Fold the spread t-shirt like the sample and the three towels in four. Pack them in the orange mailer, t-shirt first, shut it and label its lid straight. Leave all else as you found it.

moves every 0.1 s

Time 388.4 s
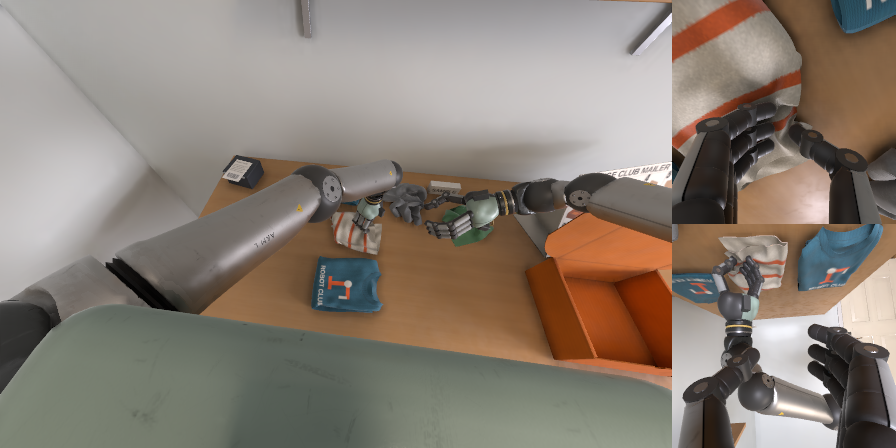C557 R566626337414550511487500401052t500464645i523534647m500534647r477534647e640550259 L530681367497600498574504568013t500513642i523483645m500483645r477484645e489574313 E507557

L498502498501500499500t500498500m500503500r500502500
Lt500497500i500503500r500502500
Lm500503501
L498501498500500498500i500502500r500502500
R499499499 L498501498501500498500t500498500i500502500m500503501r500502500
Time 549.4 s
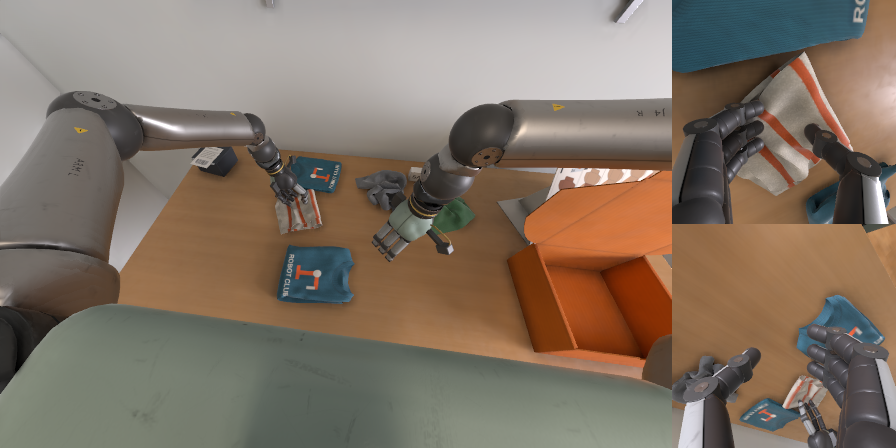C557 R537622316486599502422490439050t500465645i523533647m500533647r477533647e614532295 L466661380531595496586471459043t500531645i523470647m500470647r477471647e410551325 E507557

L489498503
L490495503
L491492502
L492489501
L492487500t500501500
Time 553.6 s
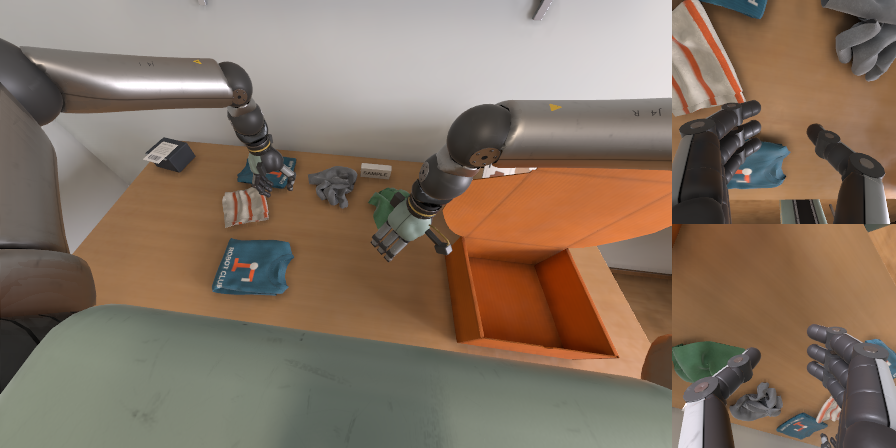C557 R536622316486599502422490439050t500465645i523533647m500533647r477533647e613533295 L456632369510599499599490497049t500534645i523467647m500467647r477467646e401532319 E507557

hold
hold
hold
hold
hold
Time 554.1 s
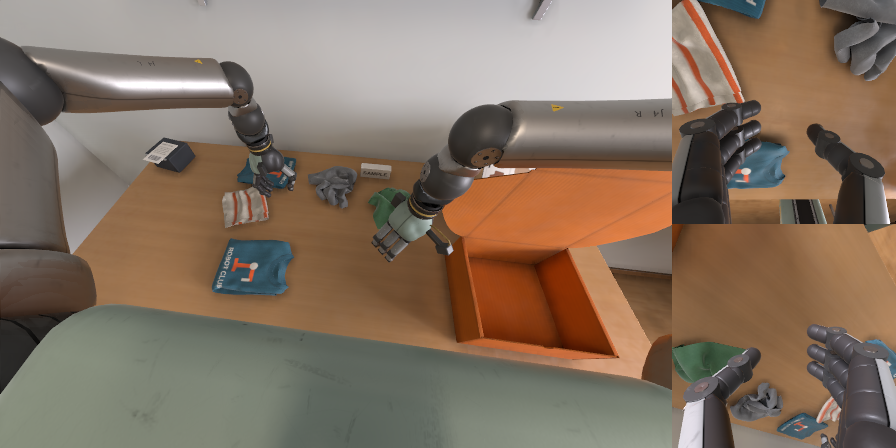C557 R537622316486599502422490439050t500465645i523533647m500533647r477533647e614533295 L456632369510599499599490497049t500534645i523467647m500467647r477467646e401532319 E507557

L501499499
L509499497500501500500
L518499495500503500500
L528500494501505501500
L535501493501506501500
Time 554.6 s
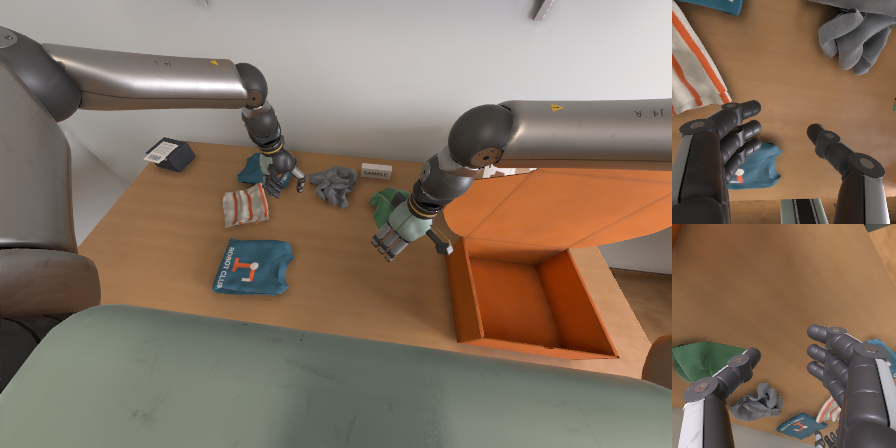C557 R537622316486599502422490439050t500465645i523533647m500533647r477533647e614533295 L463632367510600499599490492049t500534645i523467647m500467647r477467646e406532321 E507557

L541501492501507501500
L543502493501507501500i500501500
L544503493501507500500
L545504493501508500500
L543505494501508501500
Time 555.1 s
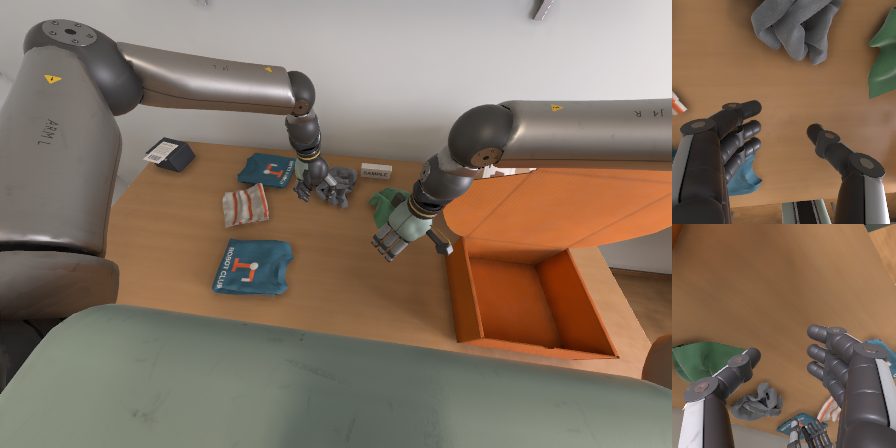C557 R537622316486599502422490439050t500465645i523533647m500533647r477533647e614533295 L489634364508600499597492477049t500534645i523468647m500467647r477467646e422533327 E507557

L543505495501508501500
L542506495501508501500t500499500m500501500r500501500
L541507495501507501500
L540509496501507501500
L540511497501507501500t500499500i500501500m500501500r500501500
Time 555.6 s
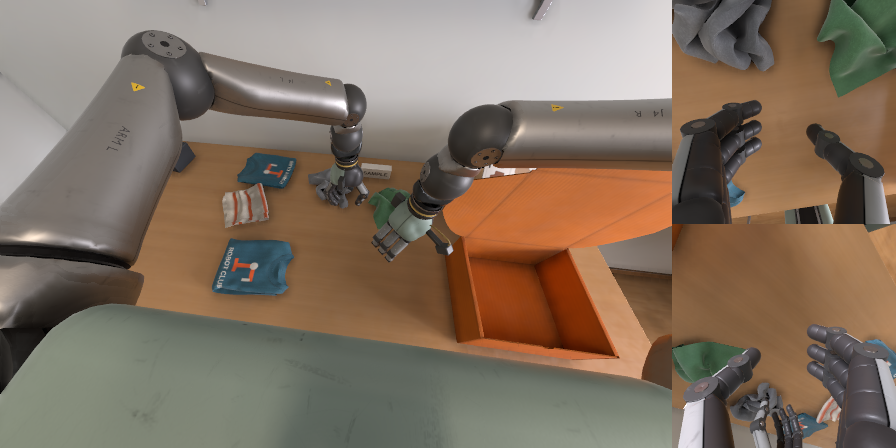C557 R537622316486599502422490439050t500465645i523533647m500533647r477533647e614533295 L512639362505600499593495463048t500534645i523468647m500468647r477468646e445536330 E507557

L539515498501507502500
L538518499501507502500t500499500m500501500r500501500
L538521500501506502500
L537522501501506502500
L533523501501506502500
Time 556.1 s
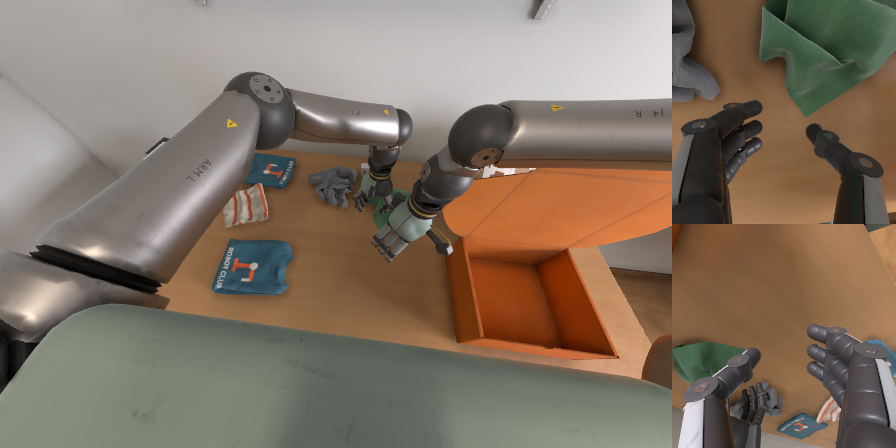C557 R536622316486599502422490439050t500465645i523533647m500533647r477533647e613533295 L533651362501600499588499452047t500533645i523469647m500469647r477469647e472546326 E507557

L529522501501506501500
L523517500501505501500
L515511500502503501500
L507505500
hold
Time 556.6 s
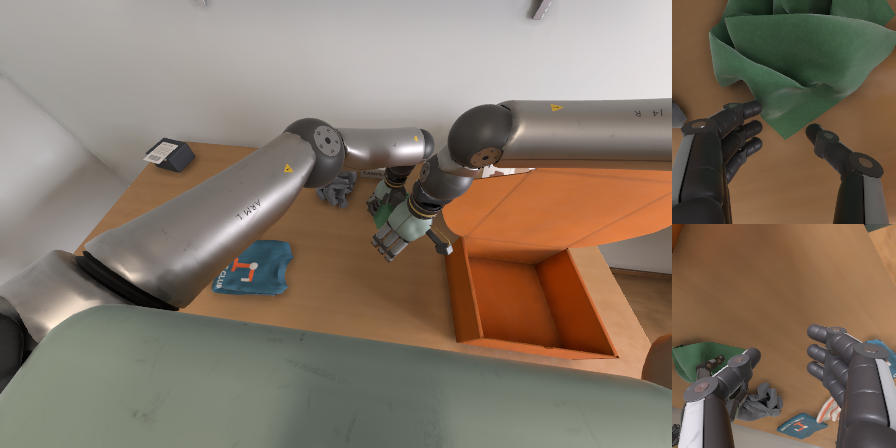C557 R536622316486599502422490439050t500465645i523533647m500533647r477533647e613533295 L542658363499600500585501447046t500533645i523469647m500469647r477469647e490556316 E507557

hold
hold
hold
hold
L497498497
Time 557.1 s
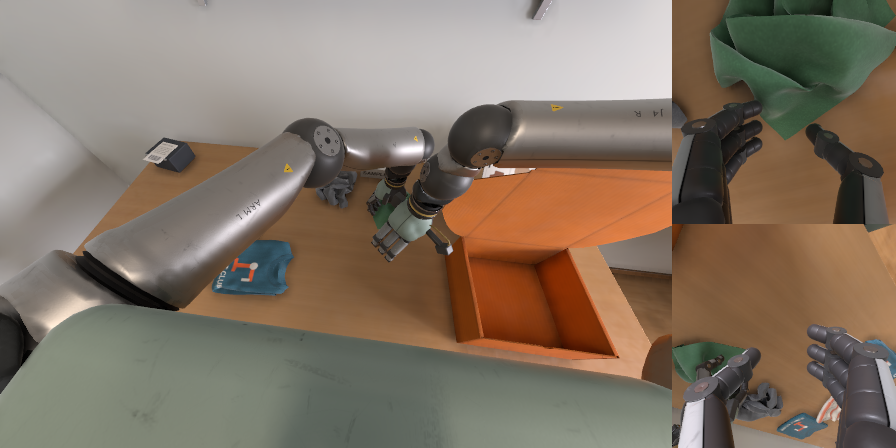C557 R536622316486599502422490439050t500465645i523533647m500533647r477533647e613533295 L543658363499600501585501447046t500533645i523469647m500469647r477469647e490556316 E507557

L496498497
hold
hold
hold
hold
R499503499e500505500 L498503498e502505499
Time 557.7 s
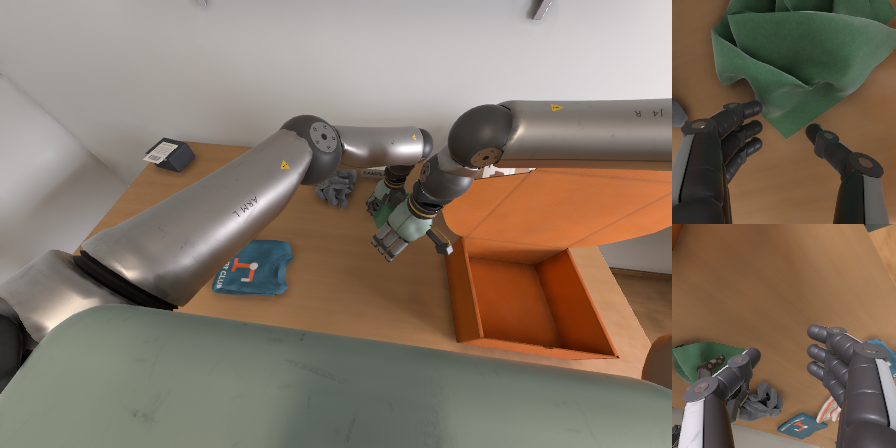C557 R536622316486599502422490439050t500465645i523533647m500533647r477533647e613533295 L542657363499600501585501447046t500533645i523469647m500469647r477469647e489555317 E507557

R499509499e500511500 L498509498e502511499
R499514499e500515500 L498513499e502517499
R499512499e500514500 L499511500e502515498
R499505499 L499505499
hold
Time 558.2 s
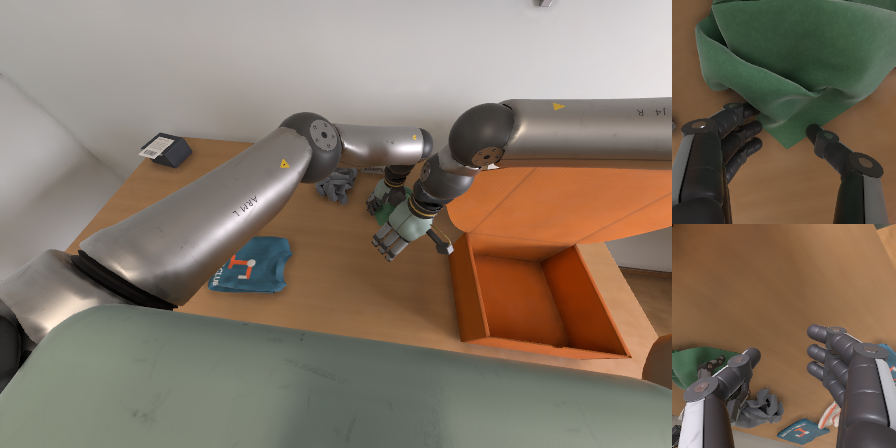C557 R536622316486599502422490439050t500465645i523533647m500533647r477533647e613532295 L542657363499600501585501447046t500533645i523469647m500469647r477469647e489554317 E507557

hold
hold
hold
L501501499500500499500
L504502499501500499500
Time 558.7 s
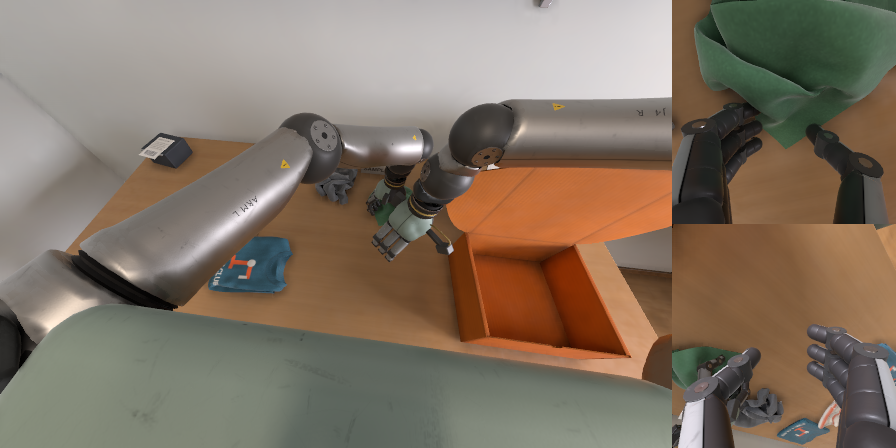C557 R536622316486599502422490439050t500465645i523533647m500533647r477533647e613532295 L542657363499600501585501447046t500533645i523469647m500469647r477469647e489555317 E507557

L504503498502500499500
L503504498502500498500
L501504499502500499500
L499504499
L498503498
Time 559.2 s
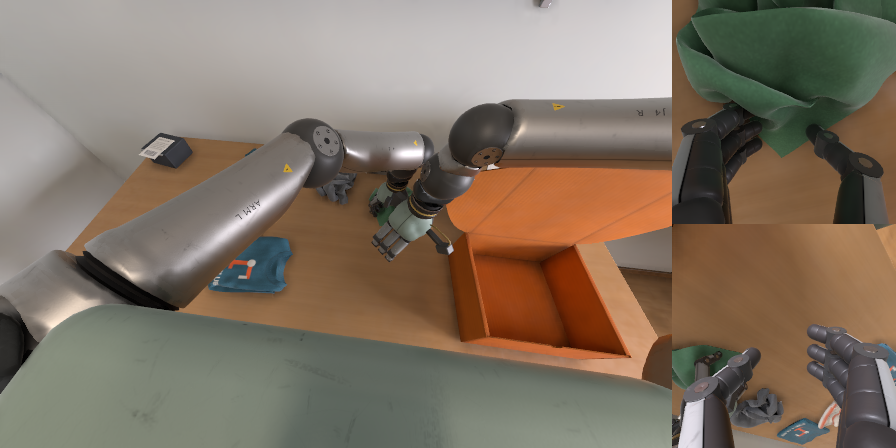C557 R536622316486599502422490439050t500465645i523533647m500533647r477533647e613532295 L545660363501600503585501447046t500533645i523469647m500469647r477469647e490556316 E507557

L498501499
L498502499
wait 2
Lt500498500i500502500m500502500r500502500
Lm500501500r500501500
Lt500494499i500503499m500503499r500503499
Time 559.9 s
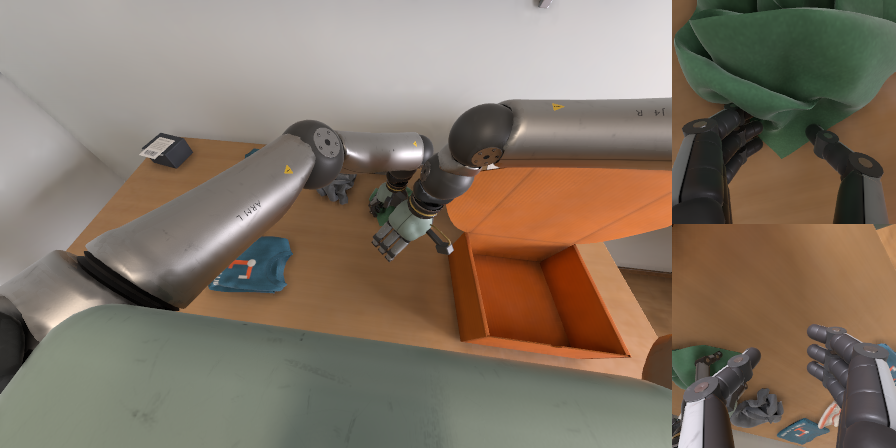C557 R537622316486599502422490439050t500465645i523533647m500533647r477533647e613532295 L545660363501600504585501447045t500532645i523470647m500470647r477469646e490557317 E507557

Lt500490498i500505499m500505499r500505499
Lt500490498i500505499m500505499
L497501498500500500500t500492499i500505500m500505500r500504500
Lt500494499i500504500m500505500r500505500
Lt500495499i500504500m500505500r500505500
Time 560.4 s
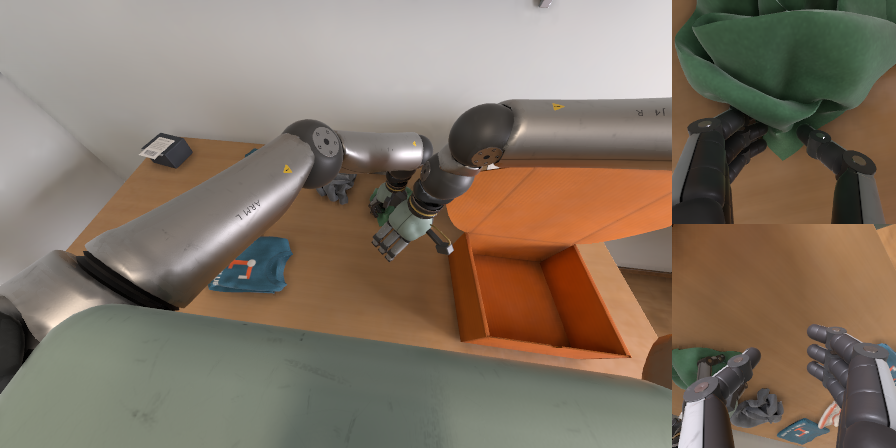C557 R536622316486599502422490439050t500465645i523533647m500533647r477533647e613532295 L544660363501600504585501447030t500523643i523475646m500475646r477474646e490557317 E507557

Lt500495500i500504500m500505500r500505500
Lt500495500i500504500m500504500r500505500
Li500504500m500504500r500504500
Lt500496499i500504499m500504500r500505500
Lt500496499i500504499m500504500r500505500
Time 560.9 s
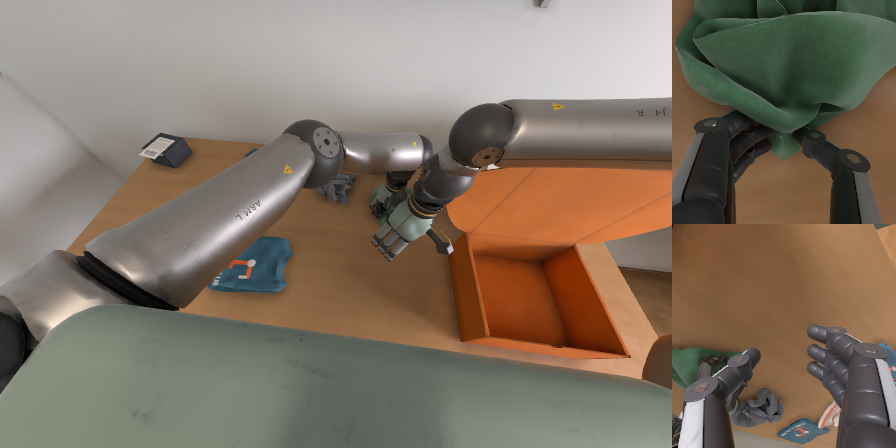C557 R537622316486599502422490439050t500465645i523533647m500533647r477533647e613532295 L544660363501600504585501447017t500516642i523481646m500482645r477480645e490557316 E507557

Lt500496499i500504499
Lm500503500r500504500
Lt500497500i500503500
Lt500497500i500503500m500503500r500503500
Li500503500r500503500
Lt500497500i500503500m500503500r500503500
Li500503500r500503500
L499500498t500497500m500503500r500503500
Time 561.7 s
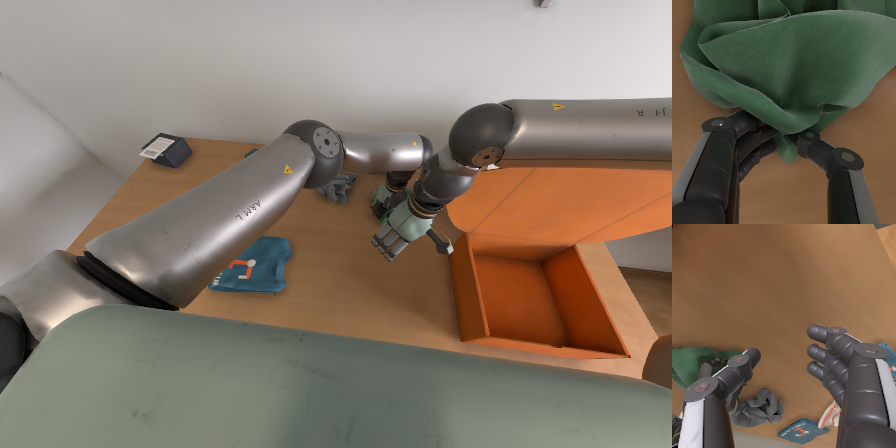C557 R537622316486599502422490439050t500465645i523533647m500533647r477533647e613532295 L544660363501600503585501447006t500511642i523487645m500487645r477486645e490557316 E507557

Li500503500r500503500
Lt500497500m500503500r500503500
Li500503500r500503500
Lt500497500m500503500
L498499498499500499500t500497499i500503499r500503499
Lt500497499m500504499
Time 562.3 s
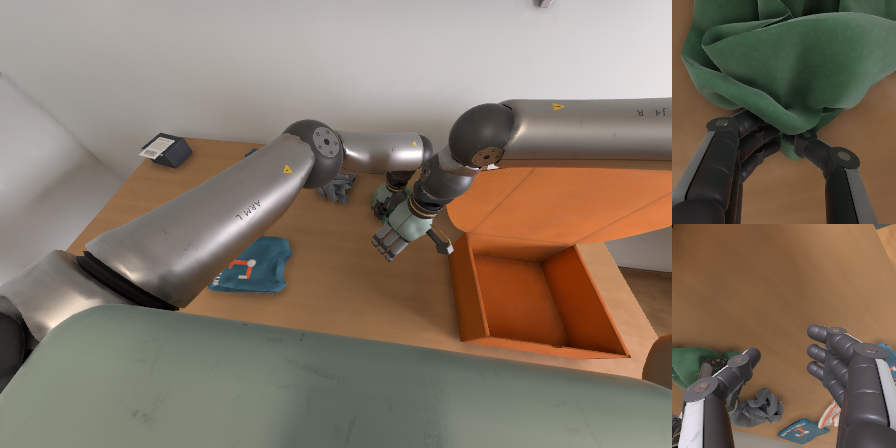C557 R536622316486599502422490439050t500465645i523533647m500533647r477533647e613532295 L545660363501600503585500447001t500508642i523491645m500489646r477490645e490557317 E507557

L498499499t500497499r500503500
Li500502500
L499498499
L499496498t500496499m500504499
L498492498
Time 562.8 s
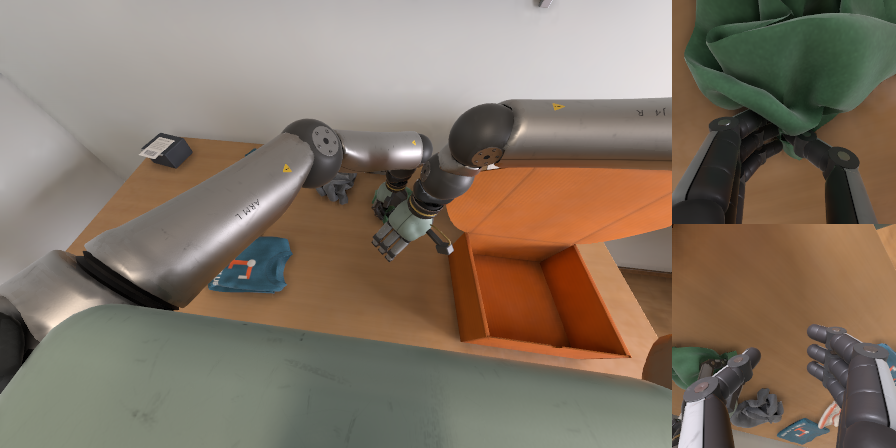C557 R536622316486599502422490439050t500465645i523533647m500533647r477533647e613532295 L545660363502600503585500447001t500508642i523493645m500489646r477493645e489556317 E507557

L497488498i500501500m500505499
L497483498i500502500r500501500e496495502
L497479498t500495498e495493503
L495477498499497499500m500506498r500502499
L495474498499495497500
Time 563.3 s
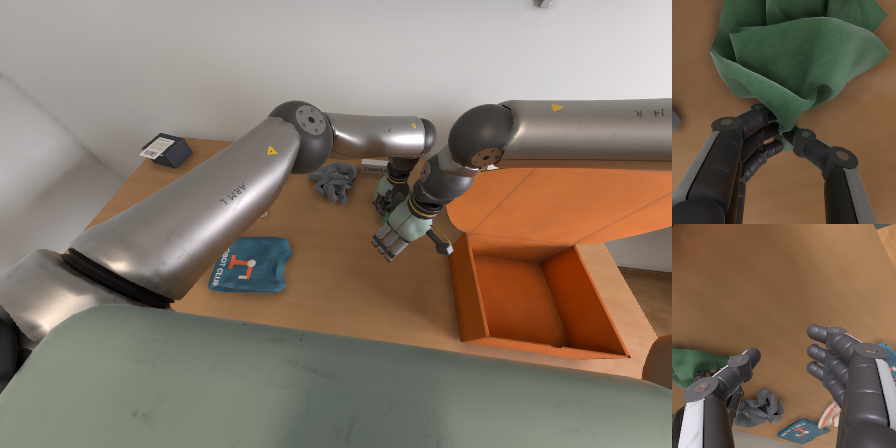C557 R536622316486599502422490439050t500465645i523533647m500533647r477533647e613533295 L544652363502600503585500447000t500507643i523494645m500489646r477494645e485551320 E507557

L493472499498494497500
L493473498497493496500
L492473498497493496500
L491474499498493496500
L491475499498491496500
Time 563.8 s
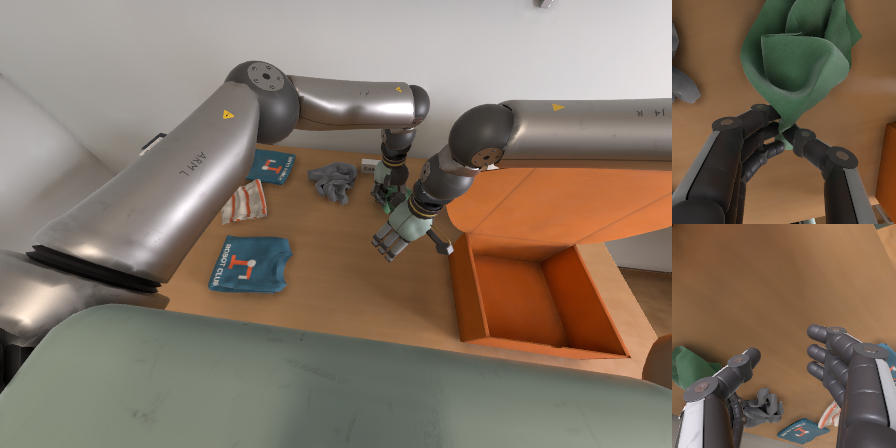C557 R537622316486599502422490439050t500465645i523533647m500533647r477533647e613532295 L541636362509600499591491460000t500507643i523495645m500489646r477495644e473541325 E507557

L490474499497490496500
L488475497497489496500
L487476497497489496500
L486478496498490496500
L487481496498491496500
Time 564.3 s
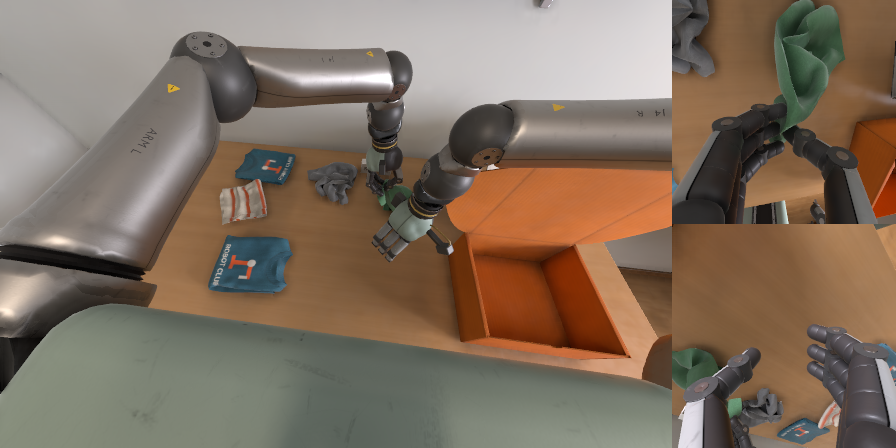C557 R537622316486599502422490439050t500465645i523533647m500533647r477533647e614532295 L535623362517599498596483479000t500507643i523495645m500489646r477495644e458536328 E507557

L489485497498492497500
L492489498498494498500
L496494498
hold
hold
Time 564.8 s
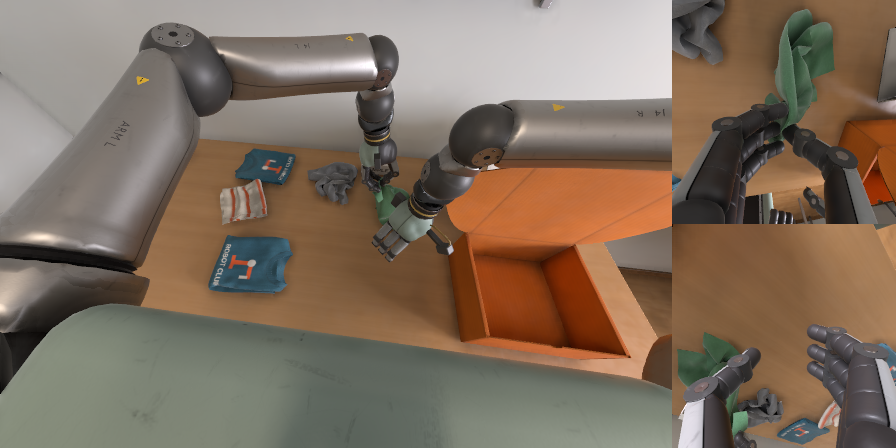C557 R537622316486599502422490439050t500465645i523533647m500533647r477533647e614532295 L532619361520598497597479488000t500507643i523495645m500489646r477495644e452534329 E507557

hold
hold
L499500499
hold
hold
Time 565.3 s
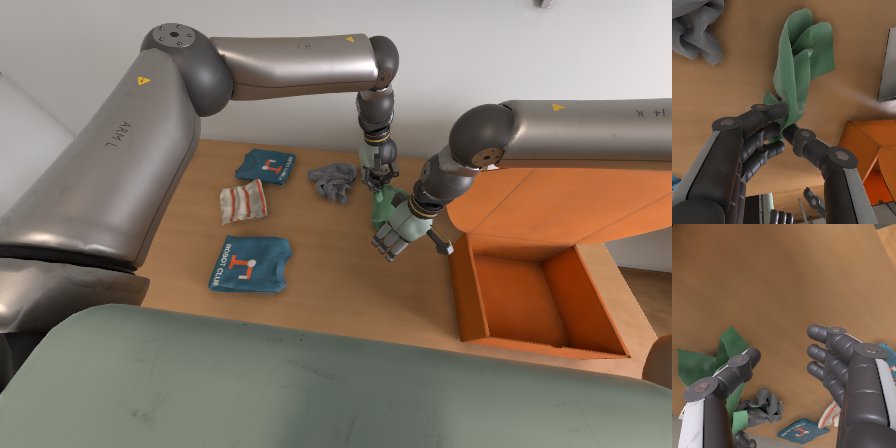C557 R537622316486599502422490439050t500465645i523533647m500533647r477533647e614532295 L532619361520598497597479488000t500507643i523495645m500489646r477495644e452535329 E507557

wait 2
R499498499 L499498499
R499494499e499495501 L499493499e502492499
R499487499e499488501 L499486499e502485500
R499480499e499482501 L499480498e502481500
R499476499e500479500 L499477498e502479500
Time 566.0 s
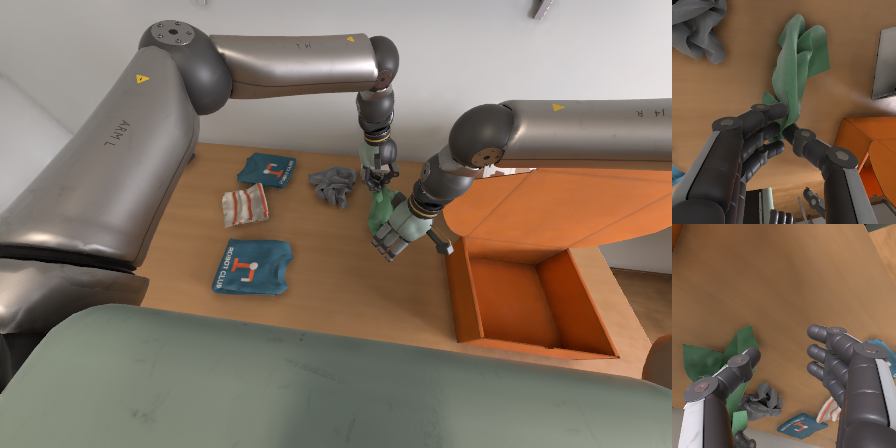C557 R537622316486599502422490439050t500465645i523533647m500533647r477533647e614534295 L532619361520598497597479488000t500507643i523495645m500489646r477495644e452535329 E507557

R499472499e500476499 L499472499e502476499
R499475499e500478500 L499475499e502479500
R499478498e499480501 L499478499e502480500
R499478499e499479501 L499477499e502479500
R499477499e499479501 L499477499e502478500
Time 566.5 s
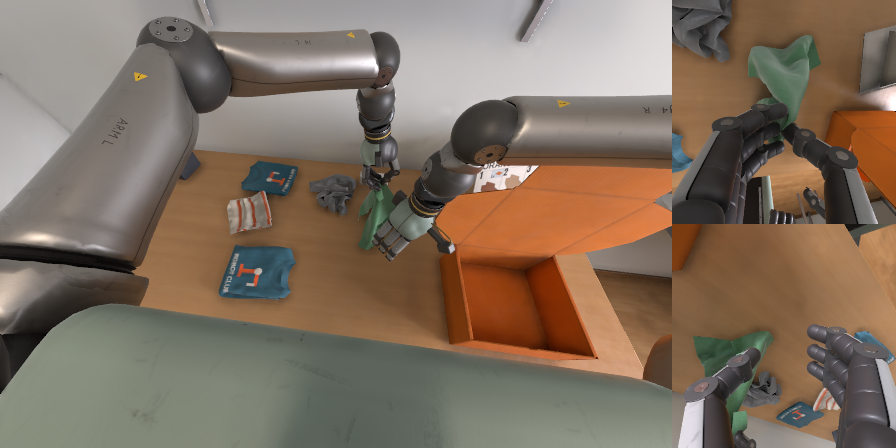C557 R537621316486599502422490439050t500465645i523533647m500533647r477533647e614533294 L532618361520598497597479488000t500507643i523495645m500489646r477495644e452534329 E507557

R499477499e499479501 L499477499e502479500
R499477499e499478501 L499477499e502479500
R499478499e499478501 L499477498e502479500
R499477499e499479501 L499477498e501479500
R499477499e499479501 L499476499e501478500
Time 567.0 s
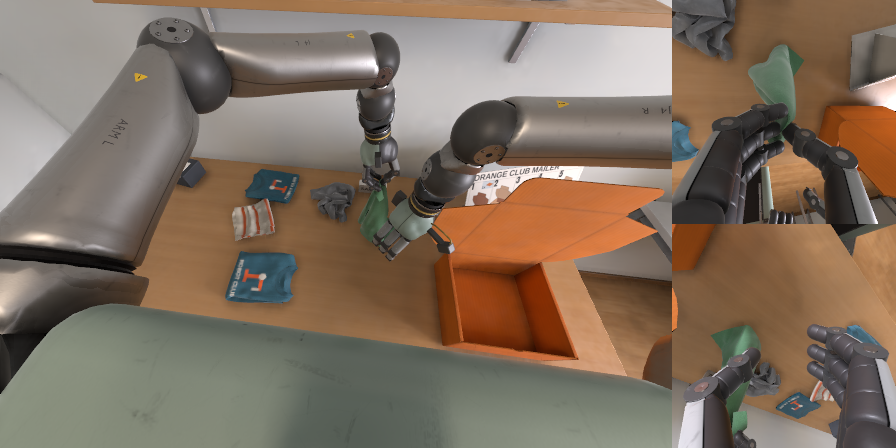C557 R537621316486599502422490438050t500465645i523533647m500533647r477533647e614533294 L532618361520598497597479488000t500507643i523495645m500489646r477495644e452535329 E507557

R499479499e499480501 L499479499e502480500
R499485498e499483502 L499485499e502483500
R499492498 L499492498
hold
L498499499
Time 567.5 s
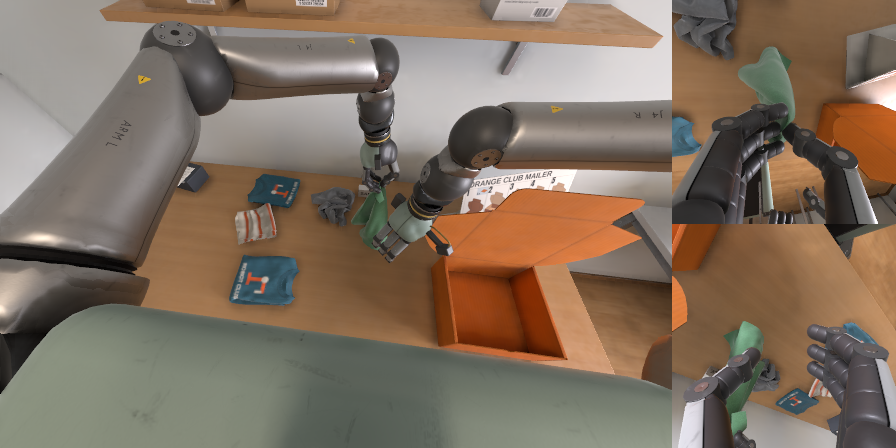C557 R537622316486599502422490439050t500465645i523533647m500533647r477533647e614533295 L532619361520598497597479488000t500507643i523495645m500489646r477495644e453534329 E507557

hold
hold
hold
hold
hold
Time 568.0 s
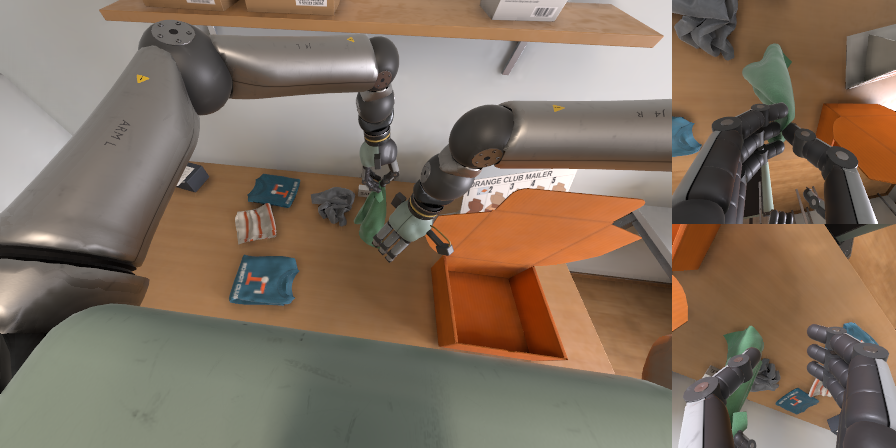C557 R537622316486599502422490439050t500465645i523533647m500533647r477533647e614533295 L532619361520598497597479488000t500507643i523495645m500489646r477495644e452534329 E507557

hold
hold
hold
R498499499
hold
